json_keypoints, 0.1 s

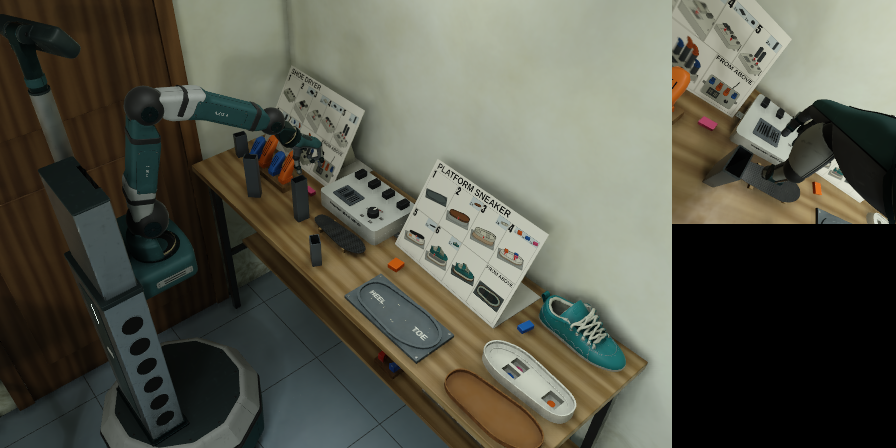R 561 -80 216, 1 -1 -100, 98 -17 1, 36, tips 15 12 125, 16 82 125, 7 43 74. Base. Camera -359 -1395 1370, 46 60 -66, 78 -63 -2
{"arm": {"points": [560.1, -78.3, 335.5, 533.4, -74.8, 215.3, 588.7, -84.5, 215.8], "thumb": [14.8, 11.6, 124.7], "index": [15.7, 82.0, 125.3], "middle": [6.6, 43.3, 74.3]}, "base": [0.0, 0.0, 0.000]}

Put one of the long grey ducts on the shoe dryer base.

{"arm": {"points": [542.3, -48.1, 336.7, 514.2, -47.3, 216.7, 569.8, -53.4, 216.7], "thumb": [15.3, 11.3, 124.5], "index": [15.7, 82.1, 125.5], "middle": [6.6, 43.3, 73.8]}, "base": [-0.1, 0.0, 0.000]}
